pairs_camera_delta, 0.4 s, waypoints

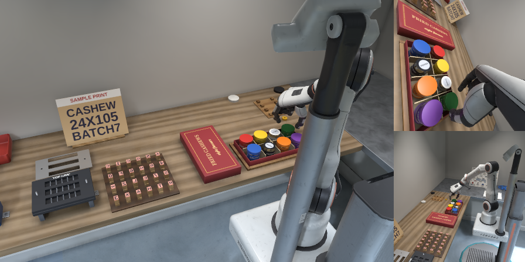R 384 -37 1408, 12 63 77, -87 -30 39, 37, tips 20 27 177, 22 108 178, 9 62 97, -14 58 87, -31 56 79. Camera 914, 1 -79 -61

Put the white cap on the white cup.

position x=-40 y=-58 z=+38 rotation rx=-4.3 ry=+12.3 rz=+13.7 grip=+2 thumb thumb_x=+1 thumb_y=-2 thumb_z=+0 index index_x=+0 index_y=-1 index_z=+0 middle middle_x=+0 middle_y=+0 middle_z=+8 ring ring_x=+0 ring_y=-1 ring_z=+6 little little_x=+1 little_y=-1 little_z=+5
